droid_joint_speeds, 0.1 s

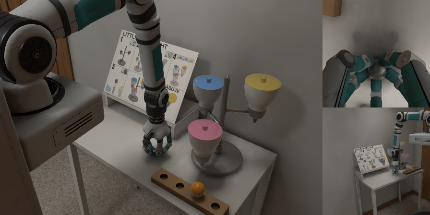R joints 0 75 95 -1 10 -48, 519 1 27, 0 0 -100, 66 75 -1, 24, tips 0 -19 146, 19 -6 147, 12 17 146, -12 16 146, -18 -5 146. Torso joints 870. Base. Camera -235 -526 845, 69 46 -55, 56 -83 0

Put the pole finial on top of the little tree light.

[0.07, -0.37, 0.27, -0.02, 0.10, -0.45, 0.95, 0.000, 0.000, 0.000, 0.000, 0.000, 0.000, 0.000, 0.000, 0.000, 0.000, 0.000, 0.000, 0.000, 0.000, 0.000, 0.000, 0.000, 0.000, 0.00]
